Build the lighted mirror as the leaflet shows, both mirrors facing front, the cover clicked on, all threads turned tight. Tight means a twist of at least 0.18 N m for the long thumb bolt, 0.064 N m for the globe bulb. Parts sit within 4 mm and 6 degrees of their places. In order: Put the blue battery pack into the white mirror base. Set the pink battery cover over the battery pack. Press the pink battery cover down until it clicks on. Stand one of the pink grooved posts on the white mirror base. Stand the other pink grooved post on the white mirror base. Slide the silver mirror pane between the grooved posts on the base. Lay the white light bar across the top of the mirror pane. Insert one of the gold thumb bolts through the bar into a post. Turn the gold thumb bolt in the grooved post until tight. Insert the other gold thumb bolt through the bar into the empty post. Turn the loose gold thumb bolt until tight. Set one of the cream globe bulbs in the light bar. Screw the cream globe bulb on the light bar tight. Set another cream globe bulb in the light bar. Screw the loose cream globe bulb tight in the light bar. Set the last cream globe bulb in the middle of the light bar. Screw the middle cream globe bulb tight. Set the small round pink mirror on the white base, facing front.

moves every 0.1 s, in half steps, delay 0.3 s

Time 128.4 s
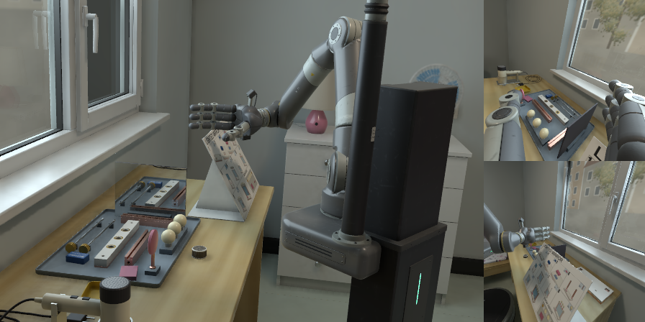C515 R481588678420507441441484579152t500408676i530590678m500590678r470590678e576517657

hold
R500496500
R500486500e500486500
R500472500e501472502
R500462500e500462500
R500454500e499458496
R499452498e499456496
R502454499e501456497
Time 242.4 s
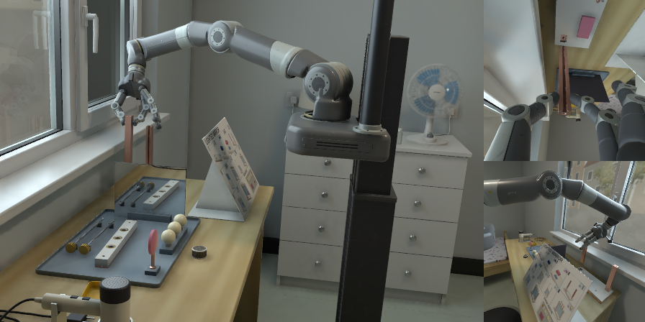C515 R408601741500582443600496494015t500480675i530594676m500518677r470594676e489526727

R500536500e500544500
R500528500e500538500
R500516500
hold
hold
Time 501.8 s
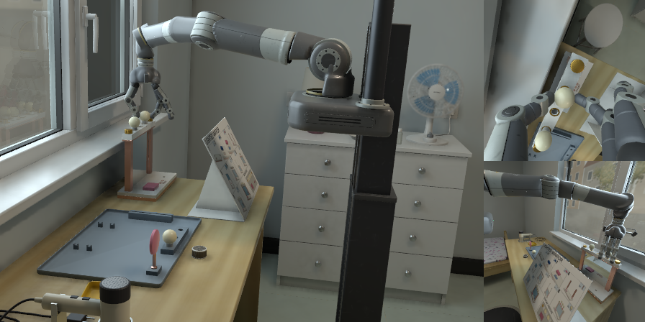C515 R413599783500600500600500504034t500471676i530602674m500528678r470595676e475520706

R500502498500598500500e496524494
R500500498500584500500
R500500498500564500500
R500502498500538500500
hold
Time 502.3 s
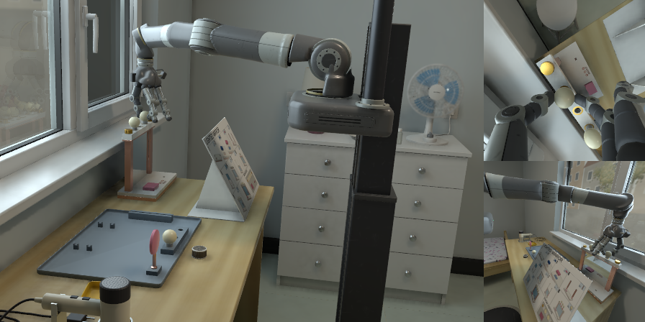C515 R413599783500600501562500421034t500470676i530602674m500528678r470595676e474525705

hold
Rt500507498i500506497m500490497
Rt500503499i500503499m500495499
Rt500499500i500499500m500501500
R500500500500494500500t500498500m500502500
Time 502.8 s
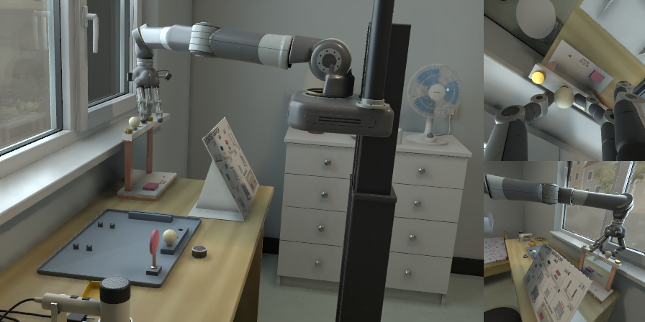C515 R413599783500600501541501409034t500470676i530602674m500527678r470595676e474526704

R500500500500474500500t500497500m500503500
R500500500500452500500t500496500m500504500
R500500500500428500500i500509495r500505498
R500500500500408500500i500513492r500512494
R502500502500400500500i500518489r500519489e502488504
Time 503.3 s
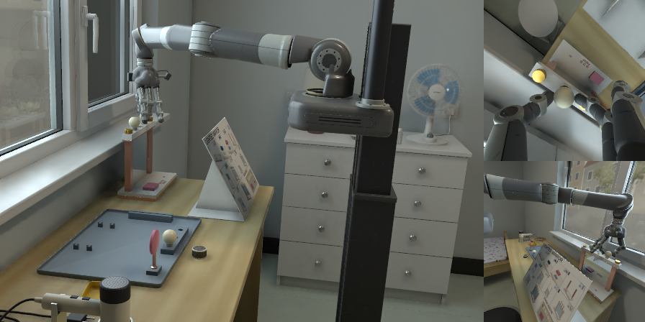C515 R413600783500600501553501415040t500467676i530596677m500530678r470595676e474525704

R502498502500400500500i500519487m500501500r500518489
R500500500500400500500r500515489
R500498500500400500500i500507494r500510492
R502498500500400500500i500508493r500507494
R500500500500400500500
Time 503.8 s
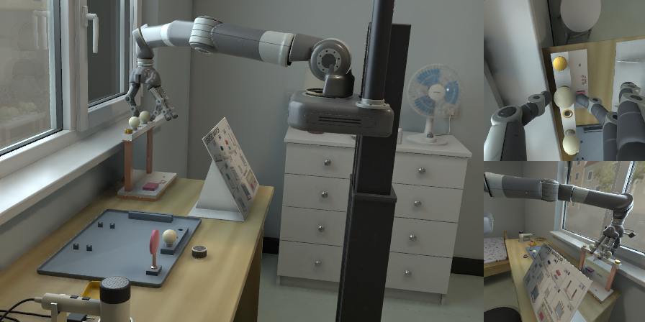C515 R413600783499600501599501489045t500464676i530614666m500533678r470616665e475520706

R500500500500400500500e503490512
R500500500500400500500r500501499
R500498500500400500500
R500498500500400500500
R500500500500400500500
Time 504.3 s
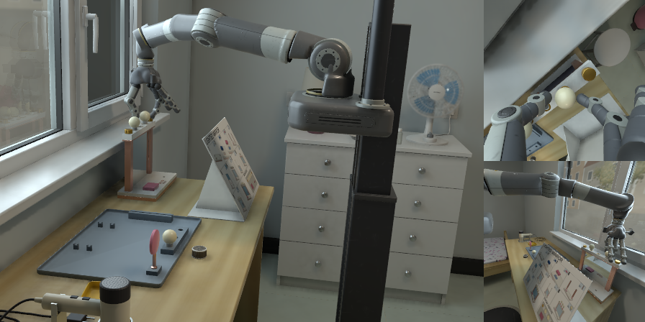C515 R413600783499600500565501576045t500464676i530624657m500533678r470624658e477516708

R500500500500400500500
R500500498500398500500e506490508
R500498500500398500500
R500500500500396500500
R502500500500394500500
